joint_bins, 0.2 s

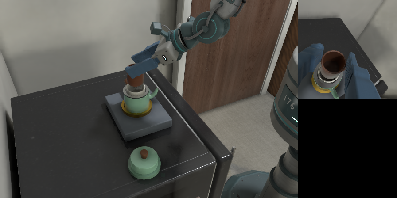R joints 9 34 124 -139 37 -24, 621 -197 199, 64 -51 -58, -56 -82 10, 48. Torso joints 287. Base. Camera 792 487 635, -23 -74 -64, -96 29 0

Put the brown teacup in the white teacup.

128 131 128 123 131 132 110 128 128 128 128
